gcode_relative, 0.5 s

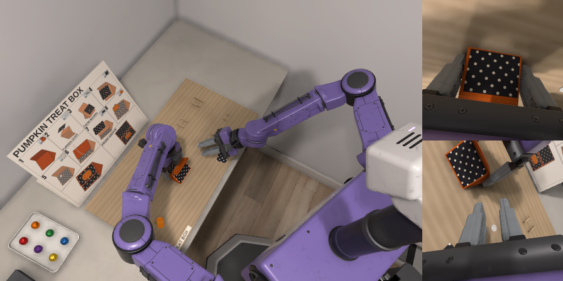R 519 -23 88, 49 64 -59, 77 0 64, 24. L 545 96 31, -16 -7 -99, 40 -92 0, 79. Base. Camera 171 313 1074, 32 -34 -88, -61 -79 8

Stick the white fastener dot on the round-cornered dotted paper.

T1 G91 G1 X15.8 Y-5.6 Z0.1 A-2.5 B5.9 C-17.7 S24.0
T2 G91 G1 X0.0 Y0.0 Z0.0 A0.0 B0.0 C0.0 S70.0
